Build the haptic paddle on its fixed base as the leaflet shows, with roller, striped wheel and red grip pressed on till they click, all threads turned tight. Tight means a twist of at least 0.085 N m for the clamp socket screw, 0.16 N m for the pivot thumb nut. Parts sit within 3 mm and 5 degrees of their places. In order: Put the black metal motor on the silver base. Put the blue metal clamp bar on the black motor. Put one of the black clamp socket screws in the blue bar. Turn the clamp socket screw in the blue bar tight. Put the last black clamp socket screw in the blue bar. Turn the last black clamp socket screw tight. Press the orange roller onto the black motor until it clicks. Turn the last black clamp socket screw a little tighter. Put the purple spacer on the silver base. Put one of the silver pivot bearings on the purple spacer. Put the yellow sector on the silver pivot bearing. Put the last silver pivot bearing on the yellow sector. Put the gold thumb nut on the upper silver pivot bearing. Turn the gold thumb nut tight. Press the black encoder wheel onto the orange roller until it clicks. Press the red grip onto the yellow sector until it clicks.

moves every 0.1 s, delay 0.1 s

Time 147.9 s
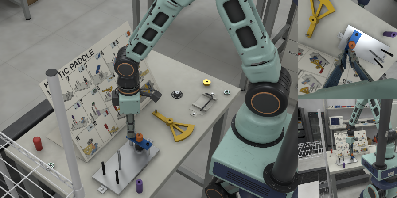C544 R489734453501600500508500400008e539592446

R500500500500539500500
R499500500500547500500
R500500500500548500500
R500500500500549500500
R500500500500548500500
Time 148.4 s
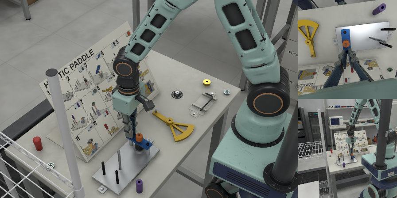C544 R489734453501600500445500416008e538592441

R500500500500548500500
R500500500500545500500
R500500500501528500500
R500500500501510500500
hold
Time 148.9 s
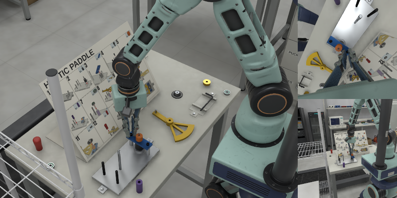C544 R489734453501600500402501479008e536592435

hold
R500500500499523500500
R500500500499543500500
R500500500500532500500
R500501500501512500500
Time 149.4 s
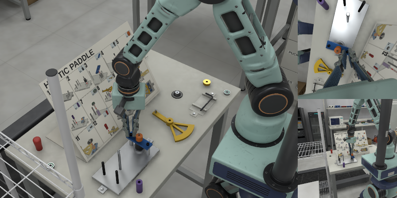C544 R489734453501600499401501512008e536592433

hold
hold
R500501500500500500510
R500501500500500500507
hold
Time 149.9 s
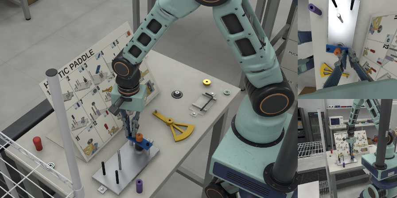C544 R489734453501600500403501523008e535592432

R500500500
R500499500500496500500
R499499500500476500500
R499499500500455500500
R500499501500446500500
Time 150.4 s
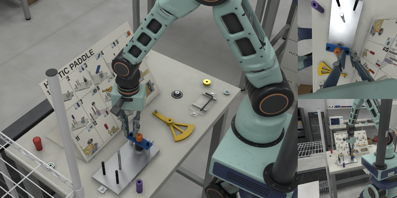C544 R488734453501600500400501507015e536592433

R500499501500448500516
R500499500500468500500
R499500500500489500500
hold
R501500499500498500500
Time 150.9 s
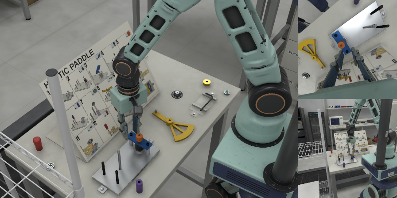C544 R488733453500600501419501441031e537592438

R506499496500484500500
R513499491500472500500
R522500484500479500500
R528500479500490499500
R523500483500482499500
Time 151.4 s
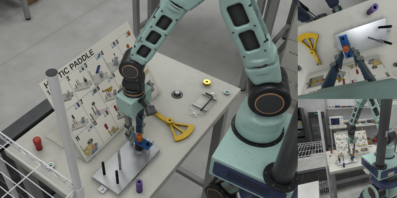C544 R494733449500600500439501421031e541590438

R515501489499467500487
R509502494499455500500
R506501496500452499471
R504501497500468499500
R501501499500489500500
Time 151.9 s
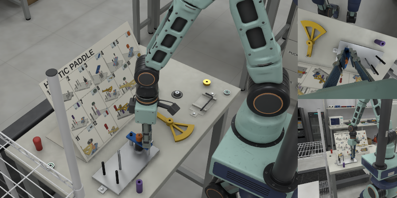C544 R502734443500600500498500400011e546588439

hold
R501501500500504500500
R501501500500521499500
R501501500500538499500
R501501500500546500500
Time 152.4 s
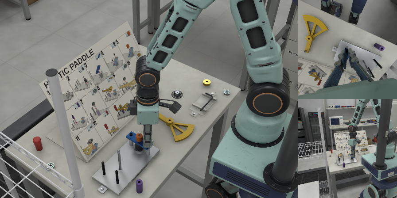C544 R502734443500600500495501400008e546588439

R501501500500549500500
R501501500500550500500
R501501500500550500500
R500501500500549500500
R500501500500545500500
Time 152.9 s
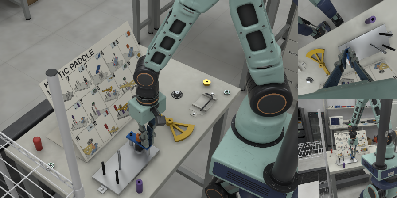C544 R502734443501600500419501441008e545588434

R500501500500528500500
R500500500500511500500
hold
hold
R500500500500500500510
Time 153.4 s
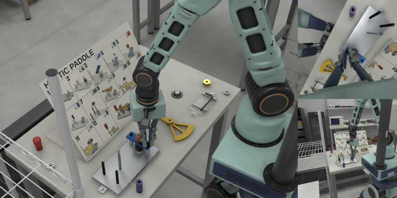C544 R502734442501600500402501481008e545588432

R500500500500500500508
hold
hold
hold
hold
R500490500
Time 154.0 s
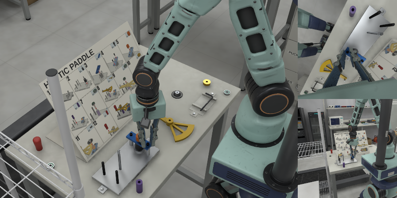C544 R502734442501600500402501481016e545588431

R499480498500498500526
R497479486500490500500
R495484471500480500500
R492493457500472500500
R491502450500469500500
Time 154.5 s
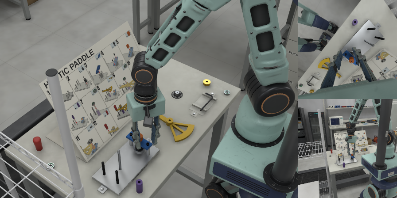C544 R501725434501600501408501461042e553585430

R490511448500467500500
R491518452499469500500
R494521466499478500500
R497521481499488500500
R499513493499495500500
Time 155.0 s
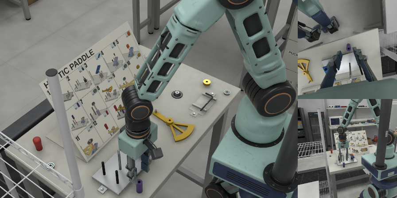C544 R496733411501600501439501421042e543589422

hold
hold
hold
R500509500
R500517500
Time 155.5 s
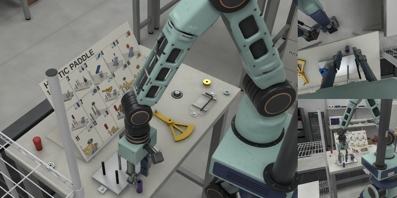C544 R496736410501600500441501419042e540591422

R500518500500501500500
R500513500
hold
R500502500
hold
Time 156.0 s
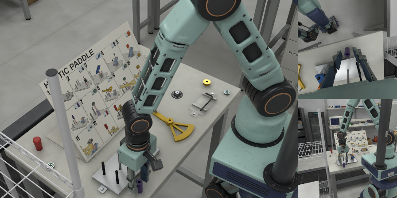C544 R496743410501600500441501420042e534594420

R500500501500500500460
R500500501500500500460
R500500500500500500460
R500500499500500500464
hold
R500500500
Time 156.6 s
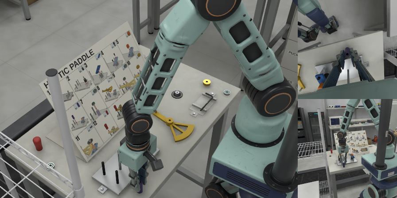C544 R496742410501600500441501420019e534594420

hold
hold
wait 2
R500494500
R500486501
R497475505
